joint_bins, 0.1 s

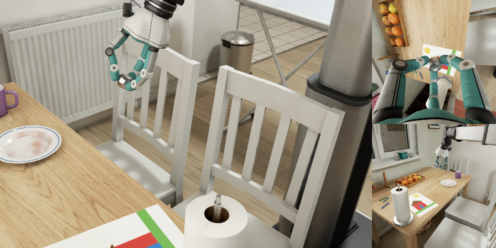R joints 115 157 157 0 -64 -169, -309 -783 329, -18 -39 -90, 54 73 -43, 26, tips 0 -20 145, 18 10 146, -19 10 146. Torso joints 821. Camera 361 -1255 718, -61 60 -52, 68 74 4

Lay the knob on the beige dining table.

128 128 128 127 128 129 19 128 128 128 128 128 128 128 128 128 128
